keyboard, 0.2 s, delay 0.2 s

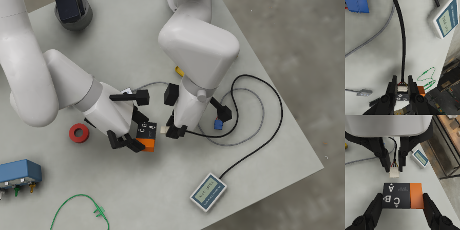R -155 915 244, 58 74 -34, -3 -40 -92, 75. L -67 921 259, -40 84 -37, 1 -39 -92, 21. Camera 1018, -8 95 30, 100 8 0

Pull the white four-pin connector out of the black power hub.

R> d2 f5 w3 i3 e4 l2 x10 L> d12 r10 w15 e6 l2 x21
